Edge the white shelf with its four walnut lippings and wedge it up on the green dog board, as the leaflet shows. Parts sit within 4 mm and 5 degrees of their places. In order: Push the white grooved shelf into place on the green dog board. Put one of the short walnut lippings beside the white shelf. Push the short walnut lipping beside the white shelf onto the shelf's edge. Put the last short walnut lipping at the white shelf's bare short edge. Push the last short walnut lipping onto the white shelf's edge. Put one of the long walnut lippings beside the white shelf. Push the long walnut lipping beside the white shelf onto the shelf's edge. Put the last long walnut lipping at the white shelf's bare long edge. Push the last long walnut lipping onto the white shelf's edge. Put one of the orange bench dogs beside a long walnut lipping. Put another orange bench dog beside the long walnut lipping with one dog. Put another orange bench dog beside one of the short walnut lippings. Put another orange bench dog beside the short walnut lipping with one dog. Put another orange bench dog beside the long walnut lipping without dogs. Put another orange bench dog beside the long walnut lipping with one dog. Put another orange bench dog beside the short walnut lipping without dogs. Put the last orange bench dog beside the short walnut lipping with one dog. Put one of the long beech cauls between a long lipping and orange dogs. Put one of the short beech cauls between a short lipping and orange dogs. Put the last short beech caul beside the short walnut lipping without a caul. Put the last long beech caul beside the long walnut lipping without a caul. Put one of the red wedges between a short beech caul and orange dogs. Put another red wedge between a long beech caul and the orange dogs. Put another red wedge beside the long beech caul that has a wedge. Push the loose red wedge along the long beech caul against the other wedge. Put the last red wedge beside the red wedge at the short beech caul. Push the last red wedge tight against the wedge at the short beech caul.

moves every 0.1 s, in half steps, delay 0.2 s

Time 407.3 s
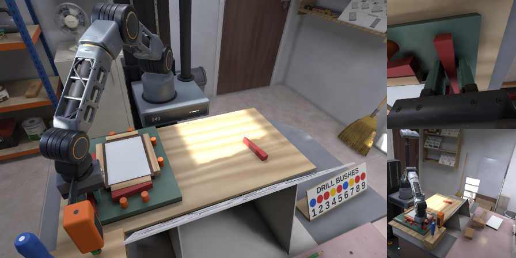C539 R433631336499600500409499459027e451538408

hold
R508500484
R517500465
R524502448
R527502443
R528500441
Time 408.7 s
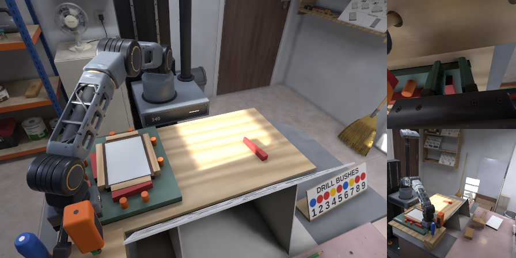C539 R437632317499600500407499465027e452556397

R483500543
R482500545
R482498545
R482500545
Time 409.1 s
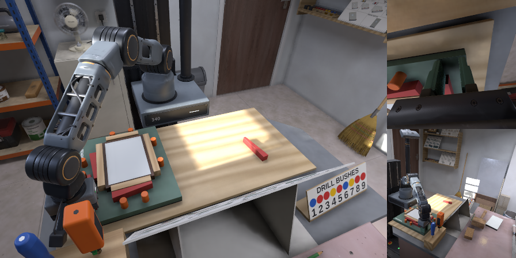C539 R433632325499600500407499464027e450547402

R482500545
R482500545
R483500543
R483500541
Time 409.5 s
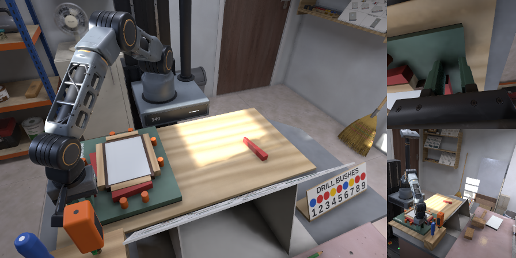C539 R429632334499600500407499464027e449540407

R487500536
R492500525
R495500513
hold
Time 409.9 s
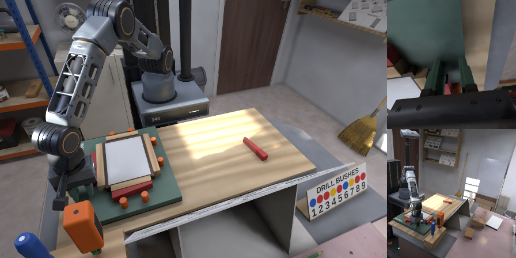C539 R426632341499600500407499464027e448536411

hold
hold
R500498498
R501494496
R505480495
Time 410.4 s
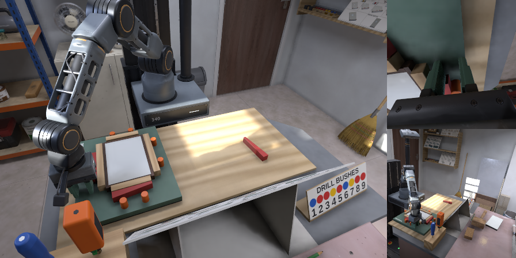C539 R426632343499600500407499464027e447535411

R513464499
R537448508
R566442517500498500500
R597450525
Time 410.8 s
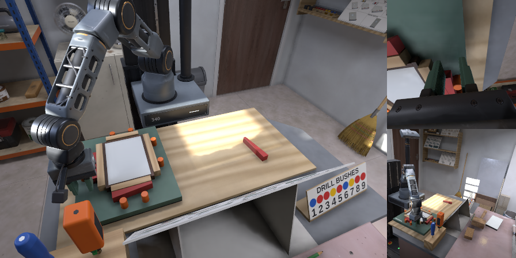C539 R428626342499600500407499464027e448533413

R614466531500496498505
R622480533500496498500
R623488534500496500500
R625494534500496500500
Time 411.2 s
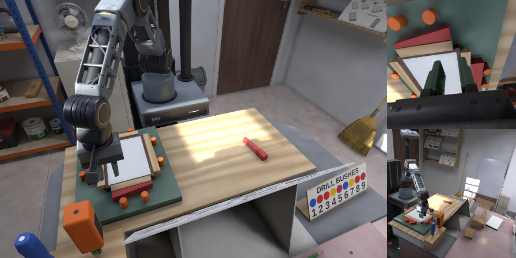C539 R451617348499600499407499462027e460523422

R625498534502496499500
R623500534502496499500
R625502534500496498500
R625502536500496498500
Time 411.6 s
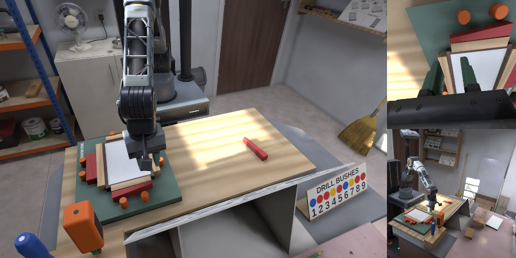C539 R477616355499600500409499459032e470519427

R627500535500496500500
R627500535500496500500
R627502535500496498500
R625502534500496498500
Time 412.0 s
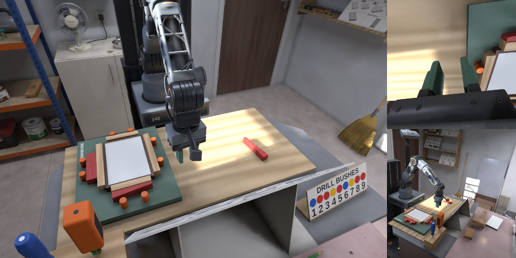C539 R501616362499600499410499457032e477519429

R625502534500496498500
R627504535500494498500
R627506535
R625510534500496500500
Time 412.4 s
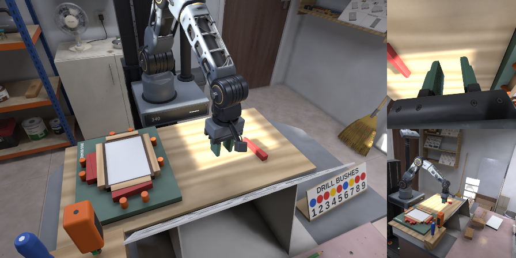C539 R530616370499600499411499454032e490522431

R622516533500496500500
R612524529
R595532524500498498500
R562536516500498498500
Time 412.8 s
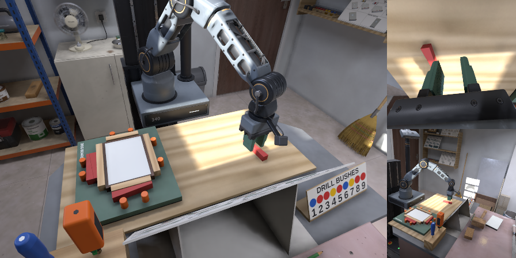C539 R555619377499600499412499452032e502528431

R531534508
R510522501
hold
hold
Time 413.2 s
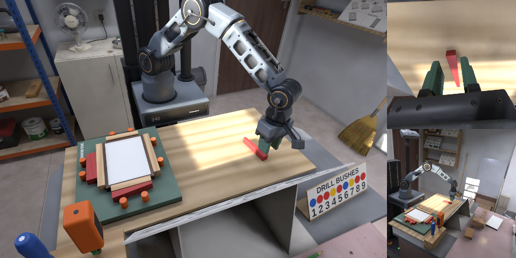C539 R563625379499600499413499451032e508533430

hold
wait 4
R500514500500498500500
R500530500
R500546500
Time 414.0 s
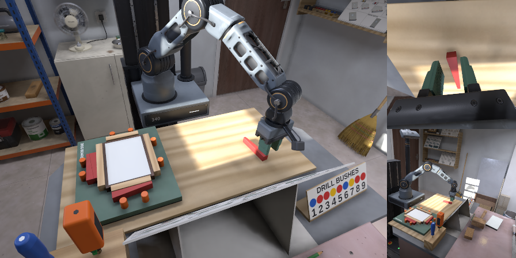C539 R564626379500600499413499451032e509534429

R500548500
R500538500
R500522500500500500482
R500510500
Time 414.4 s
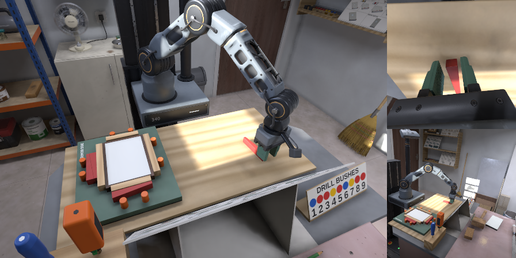C539 R564635379500600500413499450032e511538427

hold
R500502500
hold
hold
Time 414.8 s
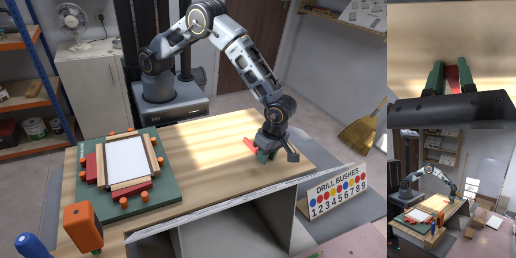C539 R564637379500600500413499450021e511539427

R498480500500498500493
R495458497500498500504
R480430491500490500500
R461418484500480500500
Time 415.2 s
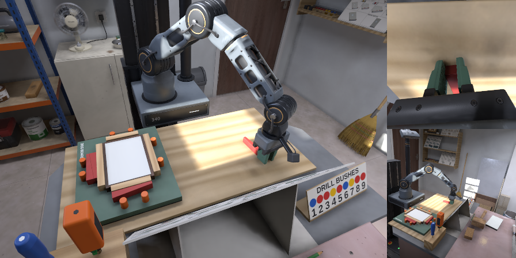C539 R564634379500600499414499449020e510537428

R429424471500462500500
R403442461502448500500
R382466453502440500500
R376486452500438502500
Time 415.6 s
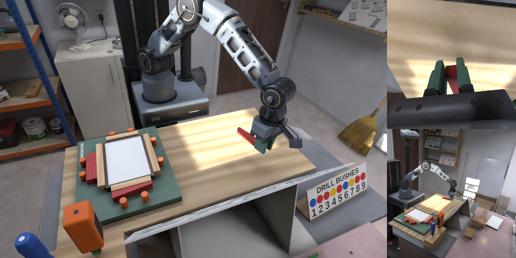C539 R556621376500600499422499438020e503529430

R374496451500434502500
R375500449500434502500
R375500449500434500500
R375502449498434500500
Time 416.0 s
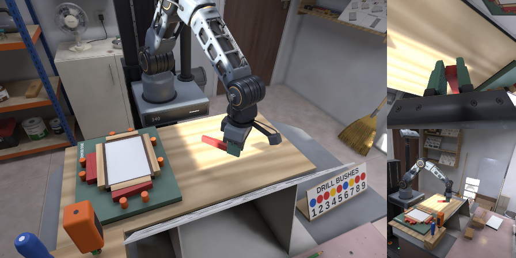C539 R530616366500600500457500410020e490523429

R375502449498434501500
R379508450500436502500
R386516452500440502500
R401526460500450500500
